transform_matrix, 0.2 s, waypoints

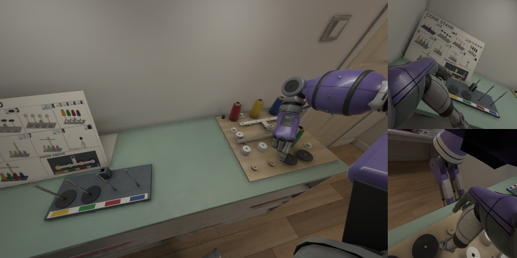R 241 -470 90, -31 -10 -95, -35 94 1, 45, tips 15 6 125, 15 88 125, 6 44 74, -10 40 66. L 336 395 176, 6 -86 -50, -100 -7 0, 96, tips 15 12 123, 21 -106 124, 4 -106 125, -13 -107 122. Base. Head -29 46. Camera 165 -39 490, 61 -34 -72, -48 -87 0
right matrix: -0.886 -0.348 -0.306 0.241 -0.333 0.937 -0.103 -0.470 0.323 0.011 -0.946 0.090; gripper: 0.045; thumb: 0.015 0.006 0.125; index: 0.015 0.088 0.125; middle: 0.006 0.044 0.074; ring: -0.010 0.040 0.066
left matrix: 0.036 -0.997 0.063 0.336 -0.497 -0.072 -0.865 0.395 0.867 0.000 -0.498 0.176; gripper: 0.096; thumb: 0.015 0.012 0.123; index: 0.021 -0.106 0.124; middle: 0.004 -0.106 0.125; ring: -0.013 -0.107 0.122
base: 0.000 0.000 0.000
head: -0.506 0.800

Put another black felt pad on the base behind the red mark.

right matrix: -0.867 -0.400 -0.297 0.227 -0.378 0.917 -0.131 -0.510 0.325 -0.002 -0.946 0.071; middle: 0.006 0.044 0.073
left matrix: 0.036 -0.997 0.063 0.336 -0.497 -0.072 -0.865 0.395 0.867 0.000 -0.499 0.176
head: -0.503 0.799
